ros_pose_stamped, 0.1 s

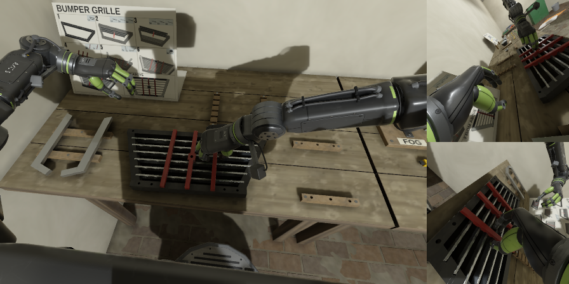R 391 37 44, 20 4 -98, -6 100 2, 26, tips 15 26 124, 23 67 125, 6 67 125, -10 41 63, -22 40 57. L 547 339 118, 6 -42 -91, -15 89 -42, 39, tips 15 -20 124, 24 -74 125, 7 -74 125, -10 -40 66, -22 -39 59. Base. Head 6 55. Camera 96 10 544, 57 6 -82, 11 -99 0
right_pose: {position: {x: 0.3910, y: 0.0370, z: 0.0443}, orientation: {x: -0.030, y: 0.994, z: 0.015, w: 0.103}}
right_gripper: {position: 0.0261}
right_thumb: {thumb_x: 0.0149, thumb_y: 0.0262, thumb_z: 0.1242}
right_index: {index_x: 0.0235, index_y: 0.0674, index_z: 0.1251}
right_middle: {middle_x: 0.0062, middle_y: 0.0674, middle_z: 0.1251}
right_ring: {ring_x: -0.0103, ring_y: 0.0409, ring_z: 0.0634}
right_little: {little_x: -0.0220, little_y: 0.0398, little_z: 0.0568}
left_pose: {position: {x: 0.5470, y: 0.3394, z: 0.1177}, orientation: {x: -0.081, y: 0.973, z: -0.215, w: 0.015}}
left_gripper: {position: 0.0389}
left_thumb: {thumb_x: 0.0151, thumb_y: -0.0199, thumb_z: 0.1244}
left_index: {index_x: 0.0239, index_y: -0.0739, index_z: 0.1253}
left_middle: {middle_x: 0.0066, middle_y: -0.0738, middle_z: 0.1252}
left_ring: {ring_x: -0.0101, ring_y: -0.0400, ring_z: 0.0663}
left_little: {little_x: -0.0216, little_y: -0.0387, little_z: 0.0593}
base: {forward: 0.0000, left: 0.0000, turn_left: 0.000}
head: {pan: 0.106, tilt: 0.961}

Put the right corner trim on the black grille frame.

right_pose: {position: {x: 0.3912, y: 0.0368, z: 0.0449}, orientation: {x: -0.030, y: 0.994, z: 0.015, w: 0.103}}
right_gripper: {position: 0.0263}
right_thumb: {thumb_x: 0.0148, thumb_y: 0.0259, thumb_z: 0.1242}
right_index: {index_x: 0.0234, index_y: 0.0675, index_z: 0.1251}
right_middle: {middle_x: 0.0061, middle_y: 0.0680, middle_z: 0.1252}
right_ring: {ring_x: -0.0103, ring_y: 0.0410, ring_z: 0.0654}
right_little: {little_x: -0.0210, little_y: 0.0399, little_z: 0.0586}
left_pose: {position: {x: 0.5462, y: 0.3398, z: 0.1174}, orientation: {x: -0.081, y: 0.973, z: -0.215, w: 0.015}}
left_thumb: {thumb_x: 0.0152, thumb_y: -0.0199, thumb_z: 0.1244}
left_index: {index_x: 0.0238, index_y: -0.0737, index_z: 0.1250}
left_middle: {middle_x: 0.0068, middle_y: -0.0732, middle_z: 0.1254}
left_ring: {ring_x: -0.0102, ring_y: -0.0399, ring_z: 0.0663}
left_little: {little_x: -0.0213, little_y: -0.0387, little_z: 0.0592}
base: {forward: 0.0000, left: -0.0001, turn_left: 0.000}
